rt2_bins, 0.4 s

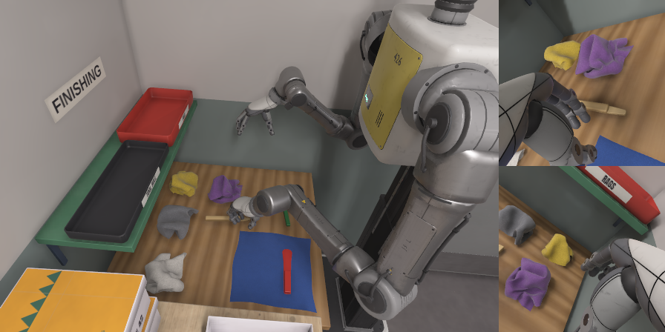R 414 -257 269, 0 0 -100, 100 0 0, 104, tips 9 -10 133, 25 112 135, 7 113 135, -11 113 131. L 424 16 77, 0 1 -100, -80 60 1, 32, tips 15 -27 135, 25 -74 135, 6 -75 135, -11 -75 131. Base. Camera 395 632 885, 3 -75 -66, -100 -8 4

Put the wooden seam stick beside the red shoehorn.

0 128 128 128 128 128 128 0 128 128 128 128 128 128 128 128 128 128 128 128 150 107 124 126 128 78 176 128 128 128 128 128 128 128 128 128 128 128 128 128 128 128
